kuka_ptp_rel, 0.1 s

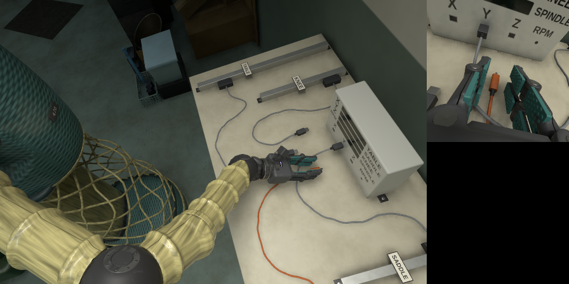R joints 96 35 44 99 -1 52 125, 912 -195 37, 90 3 -43, 4 -100 1, 34. Torso joints 778. Camera 733 -536 891, -12 50 -86, 97 -11 -20

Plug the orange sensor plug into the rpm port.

PTP_REL {A1 -0.16, A2 -0.09, A3 0.03, A4 -0.12, A5 -0.07, A6 0.03, A7 0.06}
